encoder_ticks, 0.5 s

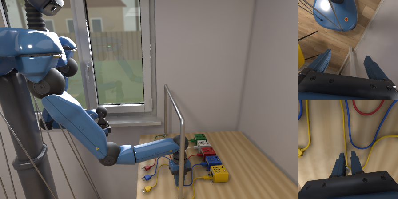R joints 2 23 73 0 -96 90, 576 -238 921, 0 0 -100, 100 -5 0, 19. L joints -5 -32 134 0 -102 5, 236 200 947, 0 0 -100, 0 100 0, 94. Torso joints 803. Base. Camera 263 -878 1595, 25 92 -32, 96 -27 -3
2076,2311,2878,2046,957,3074,19,1987,1681,3575,2050,889,2110,94,803,0,0,2048

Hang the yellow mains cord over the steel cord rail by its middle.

2063,2299,2868,2046,978,3133,19,1987,1681,3575,2050,889,2109,94,803,0,0,2048
